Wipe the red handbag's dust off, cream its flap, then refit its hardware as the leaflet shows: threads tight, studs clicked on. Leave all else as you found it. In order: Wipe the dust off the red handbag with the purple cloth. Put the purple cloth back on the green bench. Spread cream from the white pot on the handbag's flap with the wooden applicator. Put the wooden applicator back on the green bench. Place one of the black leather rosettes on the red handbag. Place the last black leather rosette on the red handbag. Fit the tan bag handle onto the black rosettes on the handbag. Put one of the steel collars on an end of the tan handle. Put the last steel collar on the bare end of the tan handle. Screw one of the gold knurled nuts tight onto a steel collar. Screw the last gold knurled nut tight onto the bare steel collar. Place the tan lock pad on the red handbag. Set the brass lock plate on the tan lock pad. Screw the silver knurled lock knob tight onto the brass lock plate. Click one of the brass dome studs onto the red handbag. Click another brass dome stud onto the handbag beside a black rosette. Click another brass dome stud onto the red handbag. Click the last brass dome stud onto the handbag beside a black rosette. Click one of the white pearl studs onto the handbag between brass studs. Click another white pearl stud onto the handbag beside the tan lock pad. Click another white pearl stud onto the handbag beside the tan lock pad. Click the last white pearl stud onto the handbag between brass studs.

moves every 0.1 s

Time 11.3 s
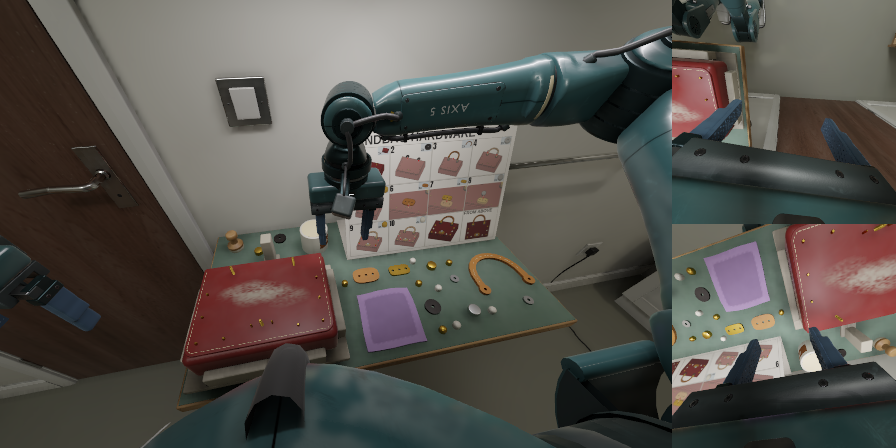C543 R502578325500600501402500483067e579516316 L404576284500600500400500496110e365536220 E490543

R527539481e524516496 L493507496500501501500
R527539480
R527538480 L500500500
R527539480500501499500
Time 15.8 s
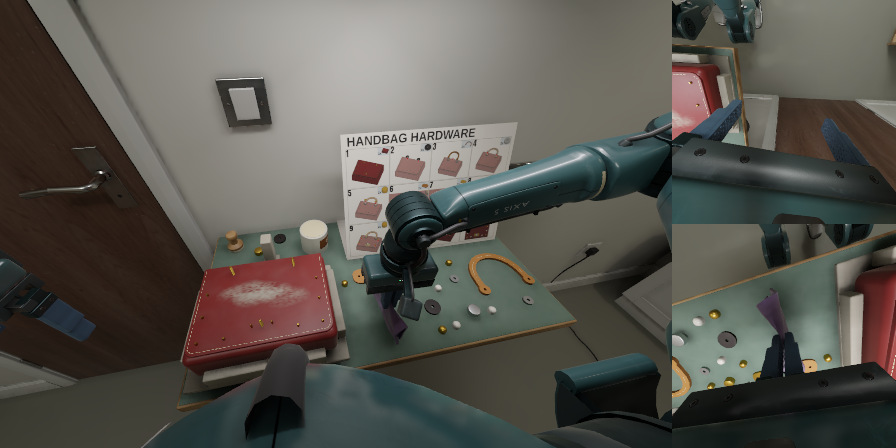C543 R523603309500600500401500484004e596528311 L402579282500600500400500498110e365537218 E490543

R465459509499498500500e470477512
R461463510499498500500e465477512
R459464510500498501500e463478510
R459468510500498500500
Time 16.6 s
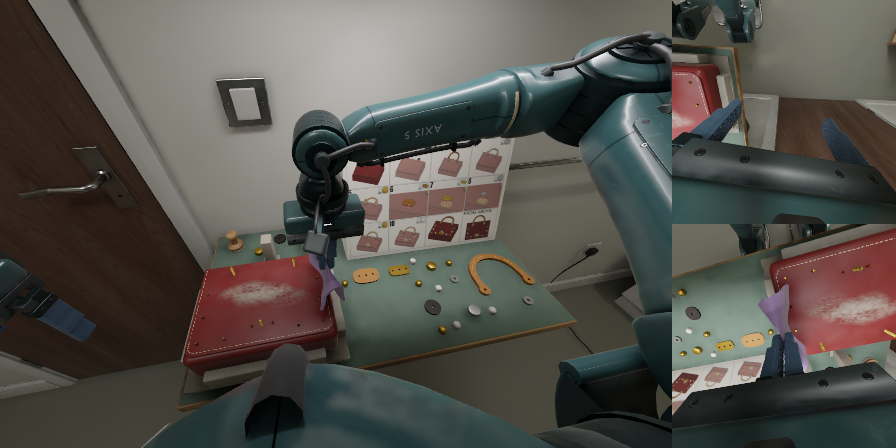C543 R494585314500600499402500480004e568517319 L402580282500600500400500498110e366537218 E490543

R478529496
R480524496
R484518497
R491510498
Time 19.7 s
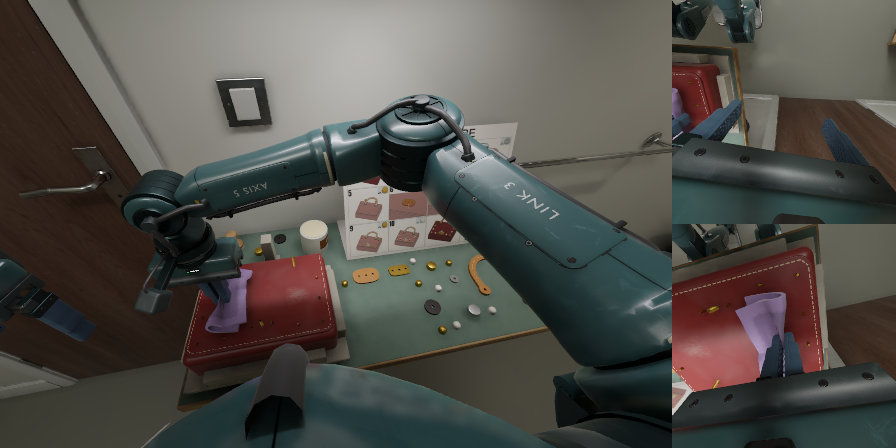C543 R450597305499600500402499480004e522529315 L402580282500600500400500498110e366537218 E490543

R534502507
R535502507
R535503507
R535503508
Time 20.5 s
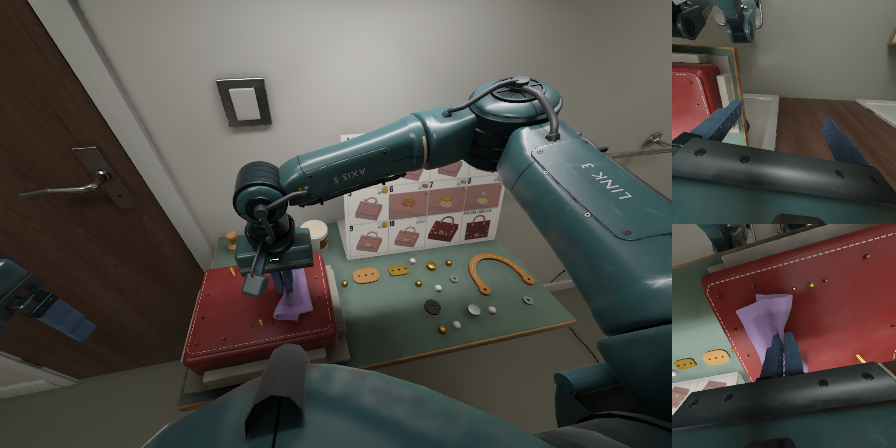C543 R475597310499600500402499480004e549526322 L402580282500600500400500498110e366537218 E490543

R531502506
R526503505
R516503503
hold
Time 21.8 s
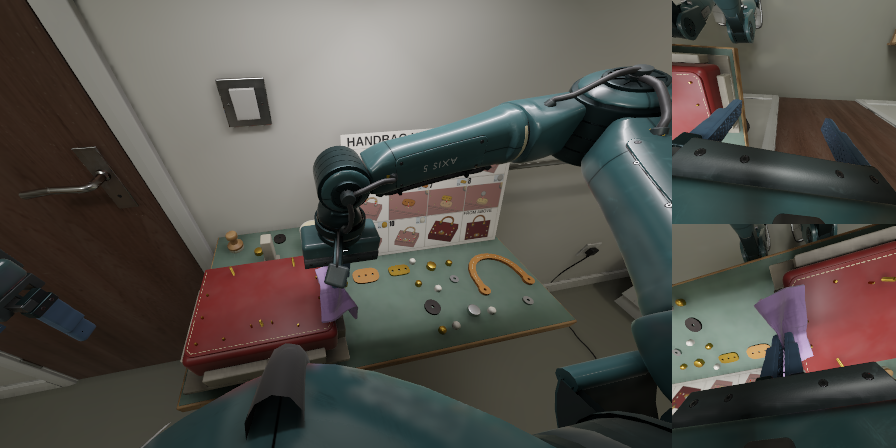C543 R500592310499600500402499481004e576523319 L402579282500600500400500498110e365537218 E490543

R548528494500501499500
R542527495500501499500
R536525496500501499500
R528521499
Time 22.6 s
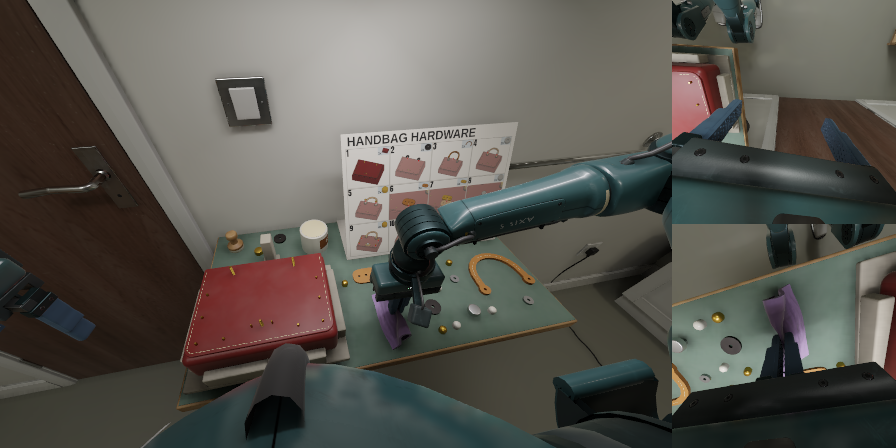C543 R530612308500600500401500484004e601534308 L402579282500600500400500498110e366537218 E490543

R515515502e509503493
R508509501e503501497
hold
hold
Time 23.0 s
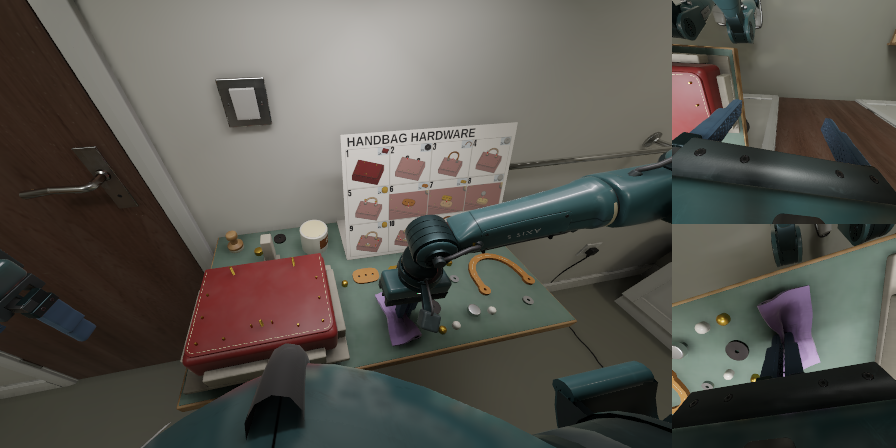C543 R534617309500600500401500484004e604535306 L402579282500600500400500498110e366537218 E490543

hold
R501501500500500500531
hold
hold
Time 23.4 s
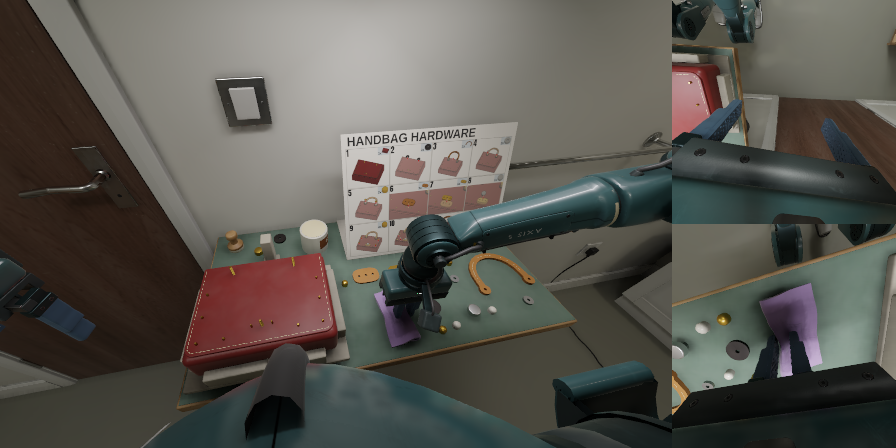C543 R534617309500600500401500484021e604535306 L402579282500600500400500498110e366537218 E490543

hold
hold
hold
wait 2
R499487500 L505499513
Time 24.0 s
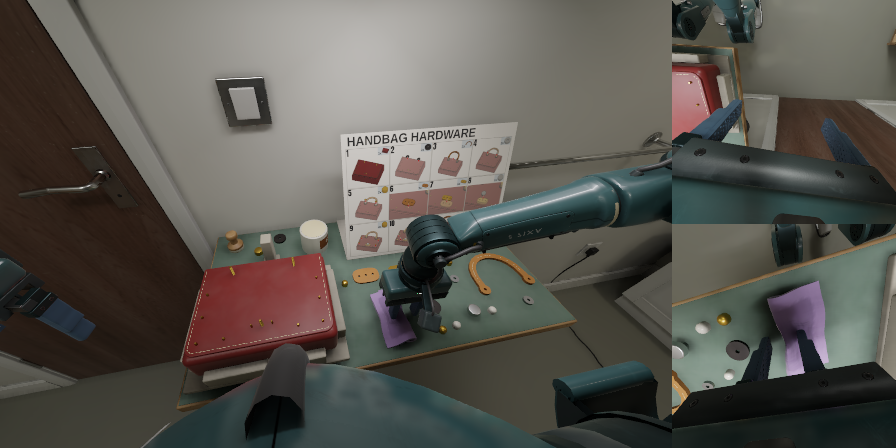C543 R534617309500600500401500484035e604535306 L402579282500600500400500498110e366537218 E490543

R500473501 L511500527501499500500
R506463507500498500500 L517506539502497500500
R513458512500495500500 L519513545503496500460e505484546
R516456516500492500500 L521517549503496500460
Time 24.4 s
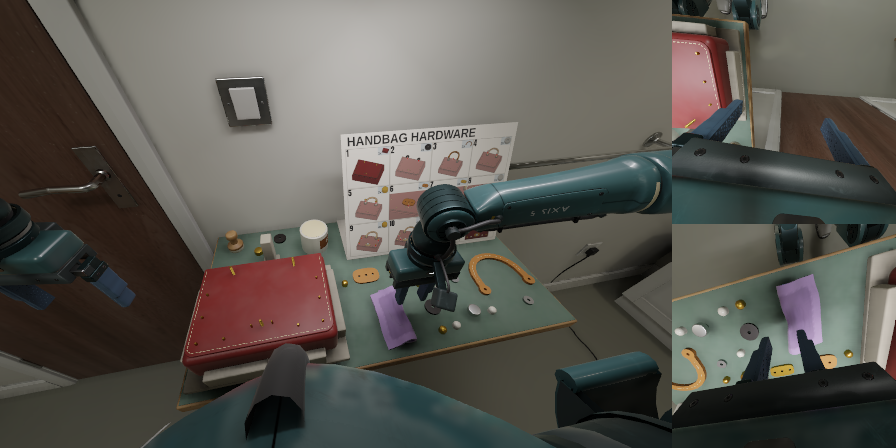C543 R536602311500600500402500480035e609530301 L408582297499600502400500495104e366531234 E490543

R517456517500491500500 L521518550504497500460
R518458518500490500500 L521519550504497500460
R517461516499491500500e511489485 L521518549503497500465
R514469513499494500500e505489490 L521518550503497500500
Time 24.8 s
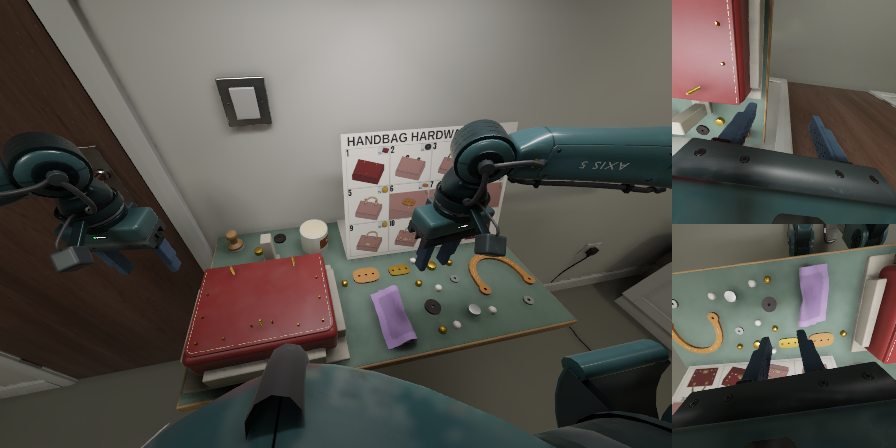C543 R543587318500600500405500469035e615525294 L415588315499600506400499490072e372528255 E490543

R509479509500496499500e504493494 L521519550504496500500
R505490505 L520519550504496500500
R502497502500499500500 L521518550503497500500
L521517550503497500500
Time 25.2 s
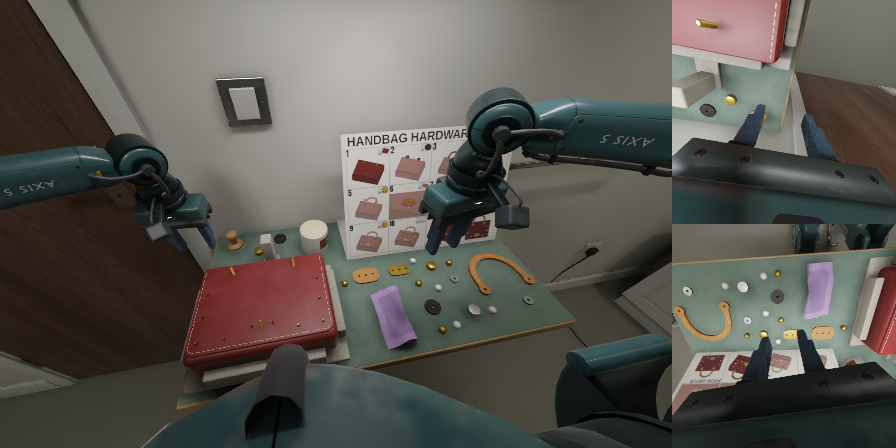C543 R546579321500600500407500463035e616523292 L424597339498600509401499485051e383531273 E490543

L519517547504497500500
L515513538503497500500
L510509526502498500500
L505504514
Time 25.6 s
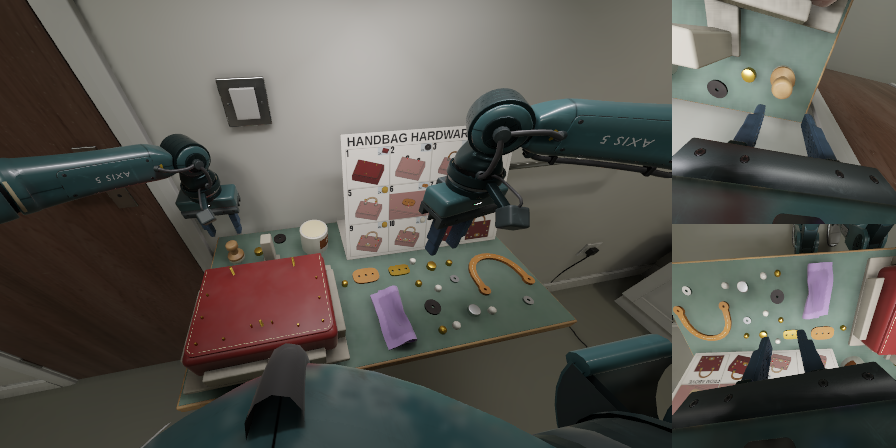C543 R546579321500600500407500463035e616524292 L431603355497599512402500481051e394535285 E490543

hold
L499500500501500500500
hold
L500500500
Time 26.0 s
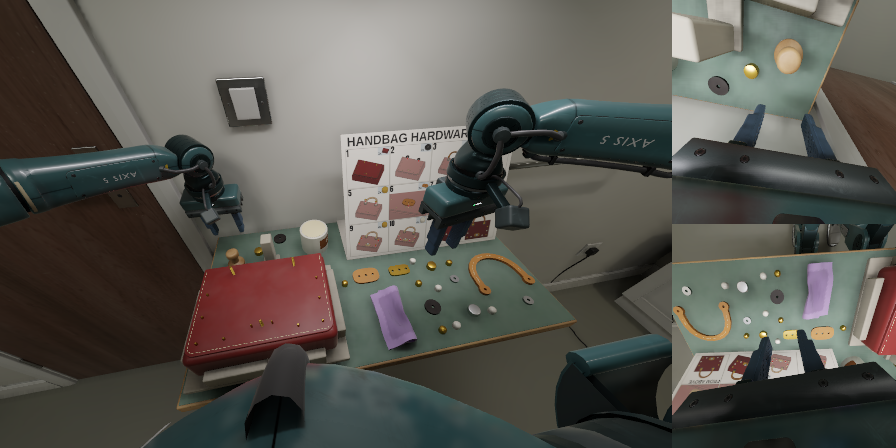C543 R546579321500600500407500463035e616524292 L431603356497599513402500481051e395535286 E490543

L501499499
L502494494
L504490486499500499500e494491495
L508495475494500499500e494492494
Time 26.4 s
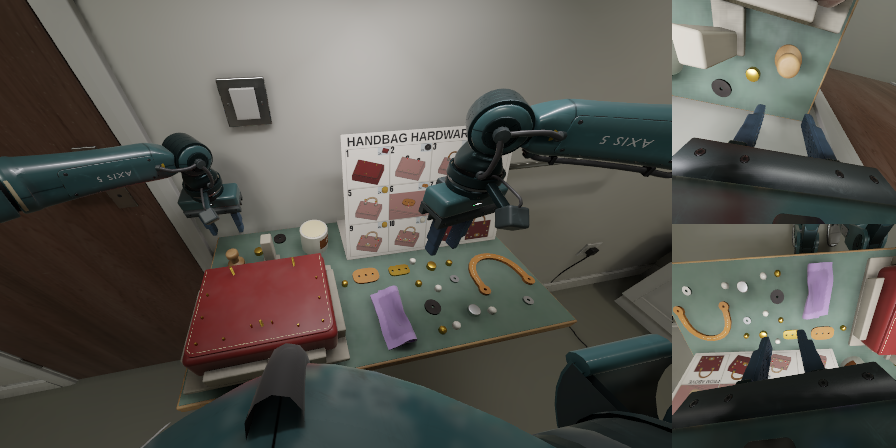C543 R546579321500600500407500463035e616524292 L432601353498599513402500481051e393533284 E490543

L512503467490500498500
R500500500 L511507471490500498500
L507506480493500499500
L503504489
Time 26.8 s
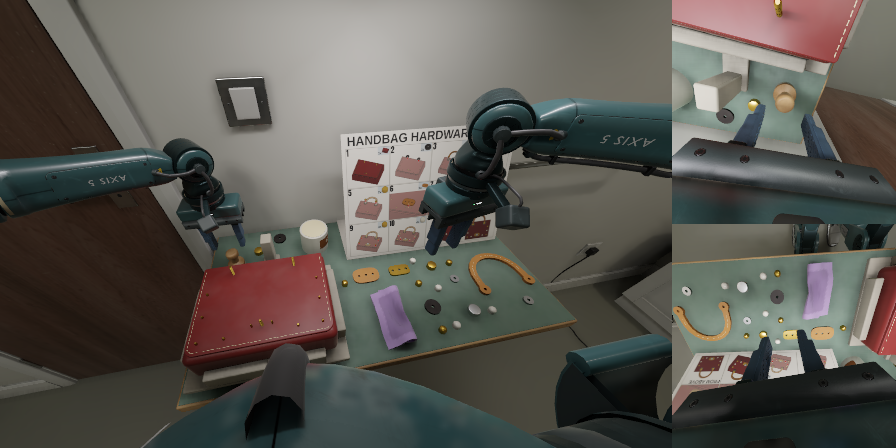C543 R546579321500600500407500463035e616524292 L436603342500600501402500481051e392533283 E490543

hold
hold
hold
L501506500
L501513500
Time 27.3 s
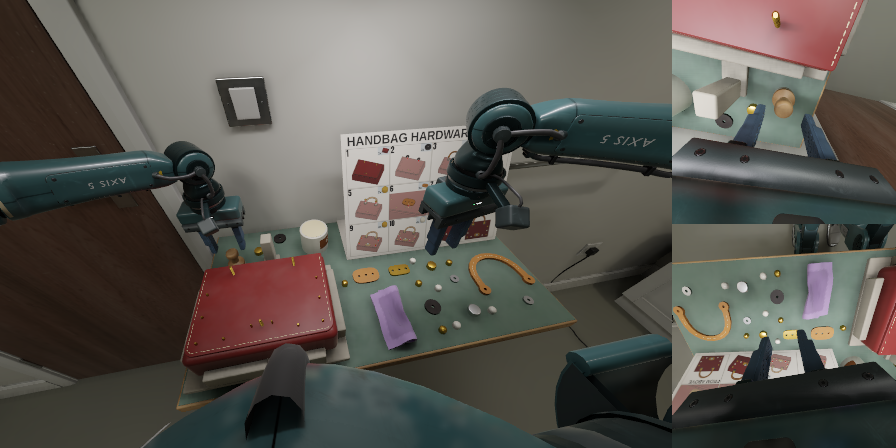C543 R546579321500600500407500463035e616524292 L436604341500600500402500481051e392533283 E490543

L500516500
L500516501
L500514500
L500512500
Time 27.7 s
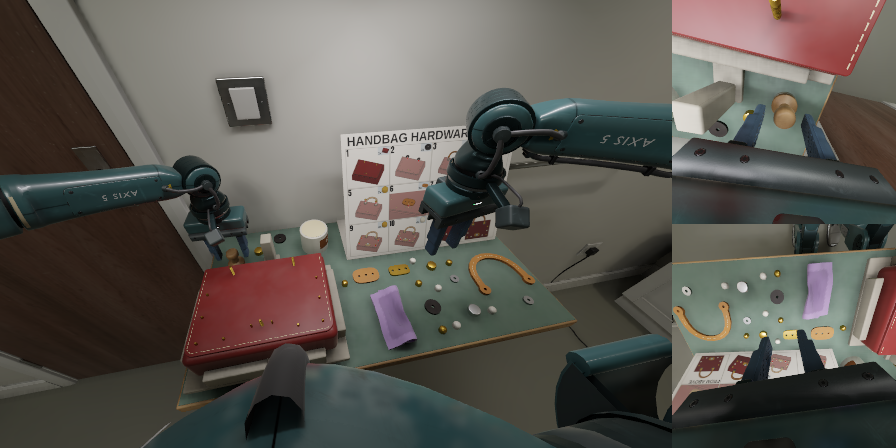C543 R546579321500600500407500463035e616523292 L437610341500600500402500481051e392537284 E490543

L500506500
L500502500
hold
L500500500500500499460
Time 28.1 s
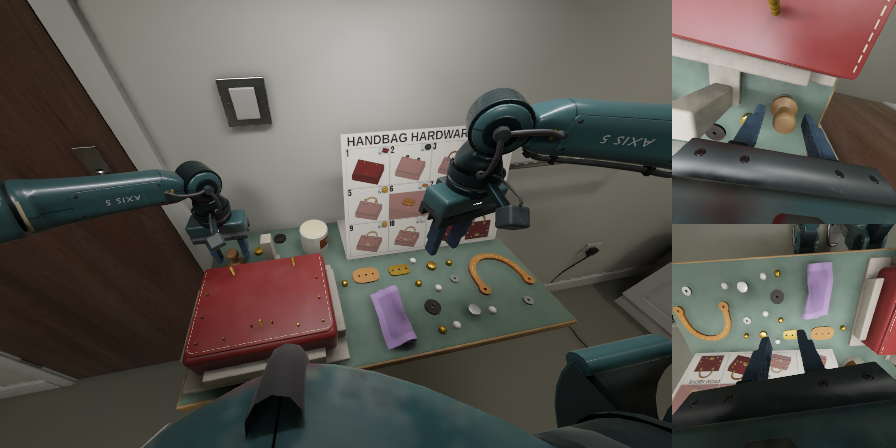C543 R546579321500600500407500463035e616523292 L437612341500600500402500481051e392538284 E490543

L500500500500500499460
L500500500500500500460
L500500500500500500462
hold
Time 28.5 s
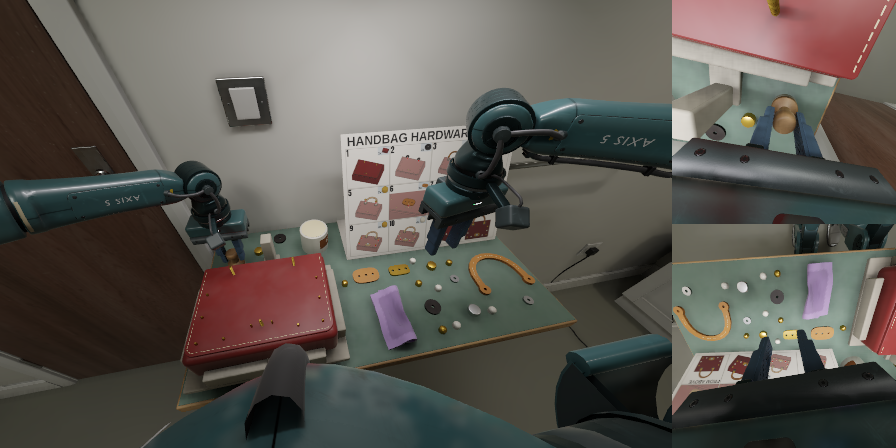C543 R546579321500600500407500463035e616523292 L437612341500600500402500481027e392538284 E490543

hold
hold
hold
L500487500
L500473500
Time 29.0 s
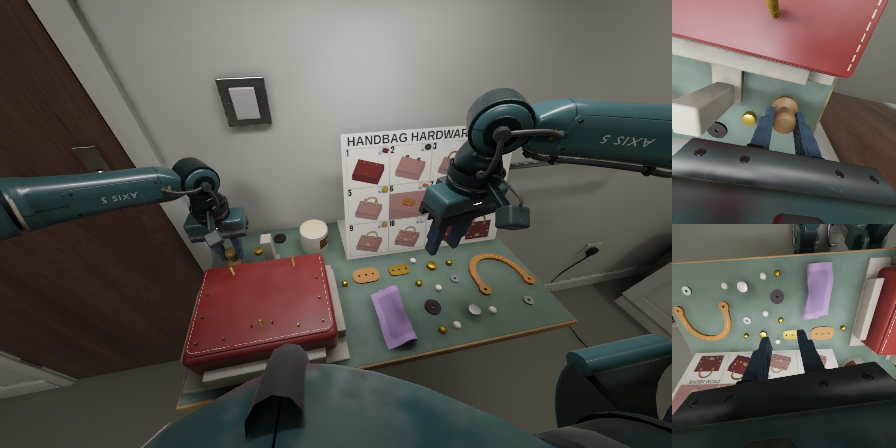C543 R546579321500600500407500463035e616524292 L437609341501600500402501481026e392537283 E490543

L502459502
L506455502e504476501
L517456506e513477508
L528463509499500501500
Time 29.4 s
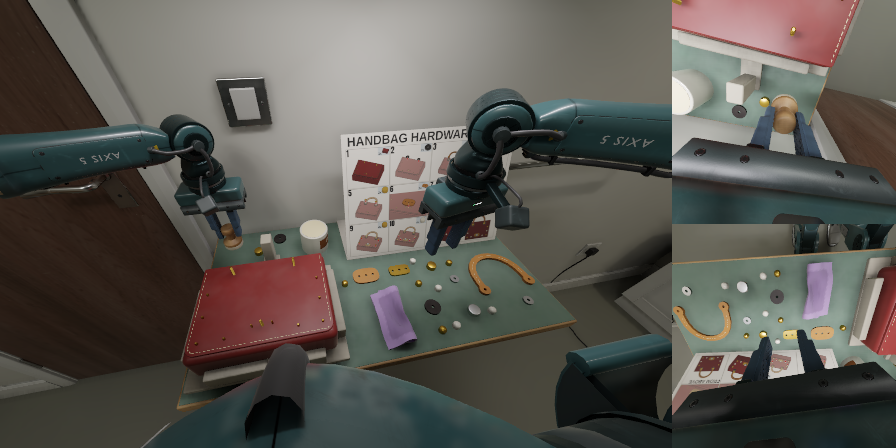C543 R546579321500600500407500463035e616524292 L440593342501600500402501481026e394528284 E490543

L538476513
L544488516
L547497516
L548500516
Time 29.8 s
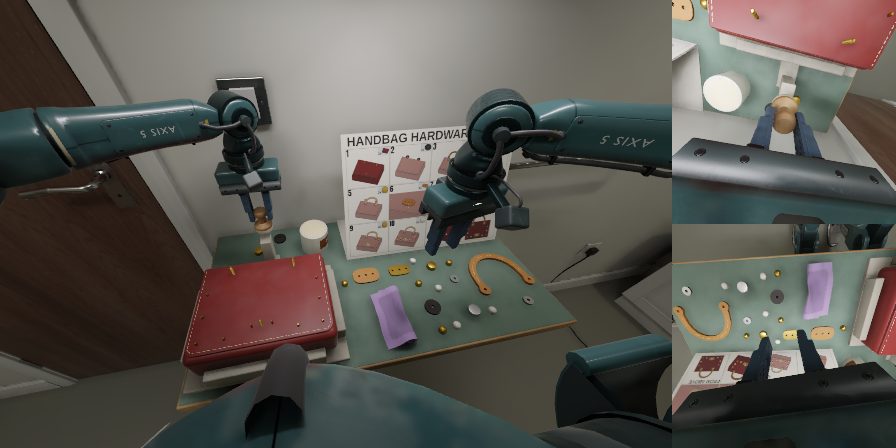C543 R546579321500600500407500463035e616524292 L460586349500600499402500481026e408526293 E490543

L548502517
L548504517
L545509515
L540515513
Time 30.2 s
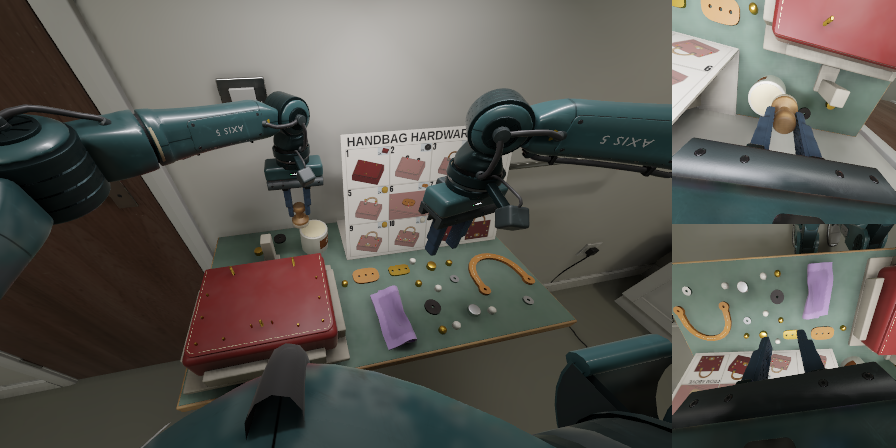C543 R546579321500600500407500463035e615523292 L479588356500600499402500481026e427529300 E490543

L526518509
L513518505
L503511502
hold
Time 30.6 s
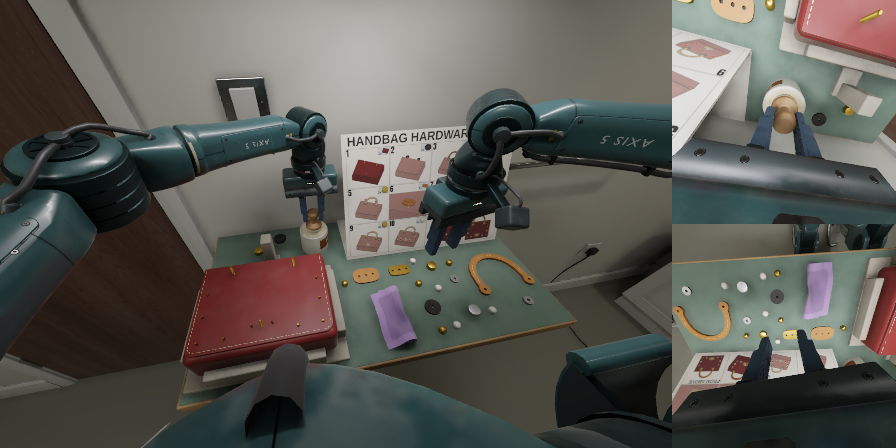C543 R546579321500600500407500463035e616524292 L484594358500600500402500481026e436533302 E490543

hold
hold
L500501500
L500503500
L500506500
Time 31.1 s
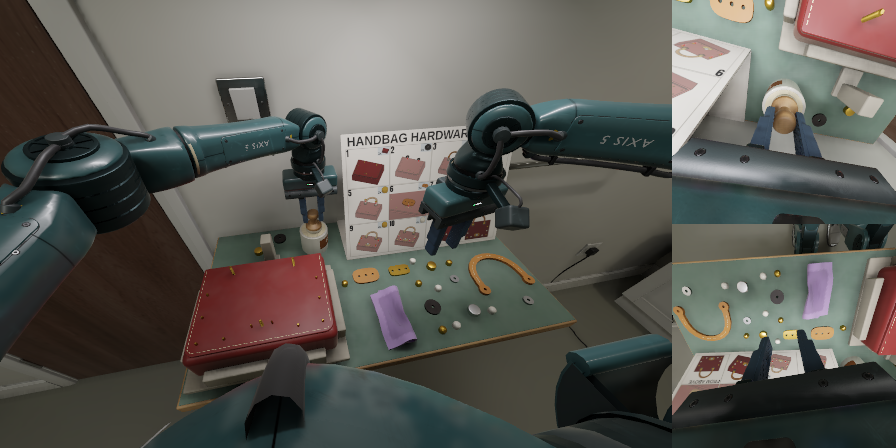C543 R546579321500600500407500463035e616524292 L484595358500600500402500481026e436533302 E490543

L500506500
L500506500
L500506500
L500500500
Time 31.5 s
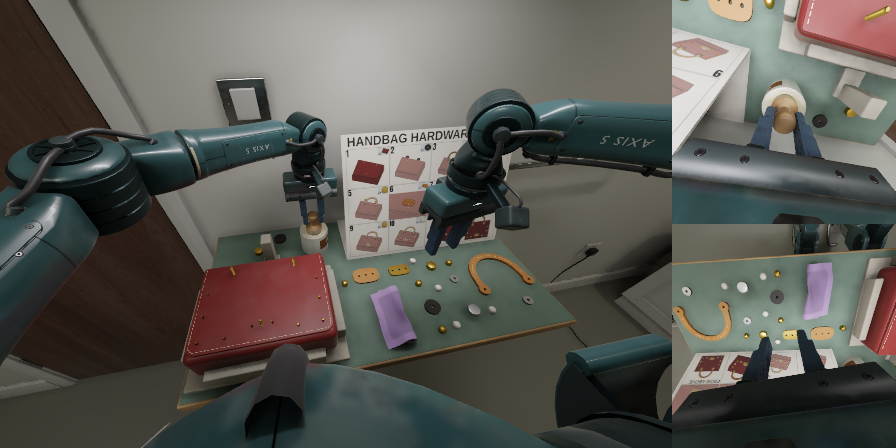C543 R546579321500600500407500463035e616524293 L484596358500600500402500481026e436534302 E490543

hold
hold
hold
hold
hold
